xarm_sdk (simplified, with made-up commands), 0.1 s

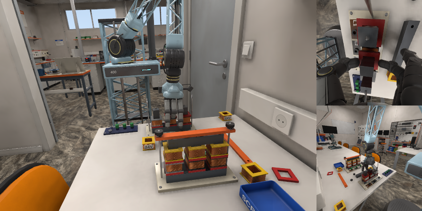R 459 247 96, -10 -7 -99, 99 2 -10, 47, tips 0 -37 160, 30 95 176, 0 33 161, -30 96 176. Camera 1231 133 430, -94 7 -34, 9 99 -6
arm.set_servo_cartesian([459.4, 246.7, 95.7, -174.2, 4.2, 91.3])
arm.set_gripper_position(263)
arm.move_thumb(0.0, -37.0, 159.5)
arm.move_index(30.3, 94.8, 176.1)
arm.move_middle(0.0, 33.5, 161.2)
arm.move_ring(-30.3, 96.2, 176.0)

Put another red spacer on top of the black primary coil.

arm.set_servo_cartesian([459.6, 246.9, 95.5, -174.2, 4.1, 91.3])
arm.set_gripper_position(252)
arm.move_thumb(0.0, -37.0, 160.0)
arm.move_index(30.3, 94.9, 176.1)
arm.move_middle(0.0, 33.0, 161.7)
arm.move_ring(-30.3, 96.7, 175.8)
